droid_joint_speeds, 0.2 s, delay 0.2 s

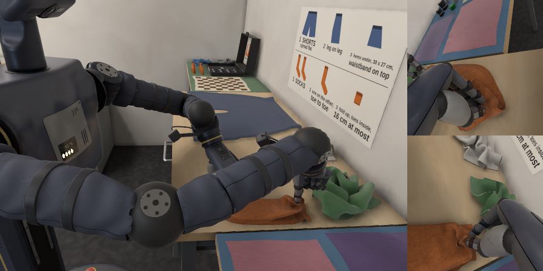R joints 79 -2 -65 46 79 -66 -25, 660 100 192, 0 0 -100, 40 91 0, 0, tips 14 39 125, 16 53 126, 6 45 63, -10 43 56, -22 42 51. L joints 57 45 -60 126 53 -76 34, 462 91 163, 1 -1 -100, -79 61 -1, 1, tips 15 -33 125, 21 -49 125, 4 -49 125, -13 -47 122, -28 -49 110. Torso joints 602. Base. Camera 511 -482 624, -16 88 -45, 98 19 4

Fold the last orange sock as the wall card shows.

[0.00, 0.00, 0.00, 0.00, 0.00, 0.00, 0.00, 1.00, 0.000, 0.000, 0.000, 0.000, 0.000, 0.000, 0.000, 0.000, 0.000, 0.000, 0.000, 0.000, 0.000, 0.000, 0.000, 0.00, -0.01, 0.00, 0.00, 0.00, 0.00, 0.00, 1.00, 0.010, -0.049, -0.030, -0.001, 0.025, -0.017, 0.005, 0.017, -0.010, 0.000, 0.000, 0.000, 0.000, 0.000, 0.000, 0.000, 0.000, 0.000, 0.00]
